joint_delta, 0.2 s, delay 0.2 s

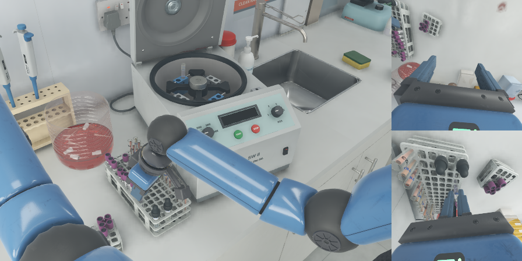R joints -18 26 75 0 -80 0, 641 -30 89, 34 11 -93, -31 95 0, 11. L joints 0 49 66 0 -115 0, 683 216 252, 0 0 -100, 0 100 0, 94. Torso joints 818. Camera 143 256 743, 57 -52 -64, -65 -76 4

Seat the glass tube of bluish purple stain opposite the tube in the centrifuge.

R500500503500496500497 L500500501500500500500
